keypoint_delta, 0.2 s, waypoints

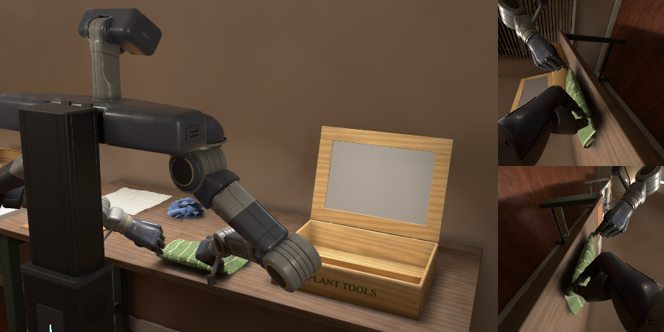R -76 667 1393, 32 70 64, -89 0 45, 0, tips 14 37 125, 18 51 126, 7 45 63, -10 43 56, -22 42 51. L -267 668 1491, 32 70 64, -89 -1 45, 0, tips 15 -39 125, 16 -53 126, 6 -45 63, -10 -43 56, -22 -42 51. Base. Camera 1538, 1 25 97, 100 -2 0

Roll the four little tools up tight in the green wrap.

R502507503498507493498507493t502512496i501488495m500499500r500500500l500500500 L501508504496506493496506493t501487496i502512496m500500500r499500500l500500501 B500500500
